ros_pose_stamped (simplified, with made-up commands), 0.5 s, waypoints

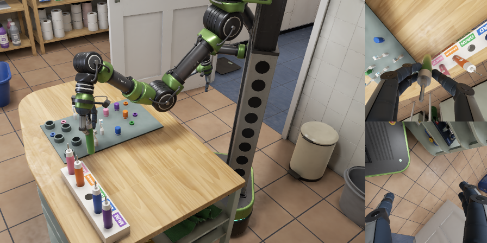R 184 -219 760, 37 0 -93, 93 0 37, 126, tips 0 -75 146, 12 74 147, -12 74 147. L 507 616 1017, 0 -5 -100, -1 100 -5, 18, tips 0 18 145, 12 -17 147, -12 -17 146. Base. Camera 103 1579 1806, 6 -80 -59, -99 -12 6
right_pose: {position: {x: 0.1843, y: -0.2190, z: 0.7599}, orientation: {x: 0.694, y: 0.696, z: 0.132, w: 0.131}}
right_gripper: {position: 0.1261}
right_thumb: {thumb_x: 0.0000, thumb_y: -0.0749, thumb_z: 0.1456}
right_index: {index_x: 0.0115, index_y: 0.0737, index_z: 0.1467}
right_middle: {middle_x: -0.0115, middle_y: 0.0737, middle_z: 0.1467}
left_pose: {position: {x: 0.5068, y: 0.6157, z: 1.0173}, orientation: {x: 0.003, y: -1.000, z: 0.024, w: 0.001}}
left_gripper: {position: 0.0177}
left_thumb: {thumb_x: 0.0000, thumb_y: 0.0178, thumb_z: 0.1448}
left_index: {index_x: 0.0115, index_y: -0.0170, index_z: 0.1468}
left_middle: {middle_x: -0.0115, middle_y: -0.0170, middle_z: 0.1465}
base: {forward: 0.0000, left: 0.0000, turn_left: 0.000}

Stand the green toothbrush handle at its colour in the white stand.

right_pose: {position: {x: 0.1846, y: -0.2189, z: 0.7598}, orientation: {x: 0.694, y: 0.696, z: 0.132, w: 0.131}}
right_index: {index_x: 0.0115, index_y: 0.0736, index_z: 0.1468}
right_middle: {middle_x: -0.0115, middle_y: 0.0736, middle_z: 0.1468}
left_pose: {position: {x: 0.4574, y: 0.7368, z: 1.0206}, orientation: {x: -0.036, y: -0.999, z: 0.026, w: 0.003}}
left_gripper: {position: 0.0031}
left_thumb: {thumb_x: 0.0000, thumb_y: 0.0013, thumb_z: 0.1382}
left_index: {index_x: 0.0115, index_y: -0.0022, index_z: 0.1411}
left_middle: {middle_x: -0.0115, middle_y: -0.0032, middle_z: 0.1417}
base: {forward: 0.0000, left: -0.0002, turn_left: 0.000}
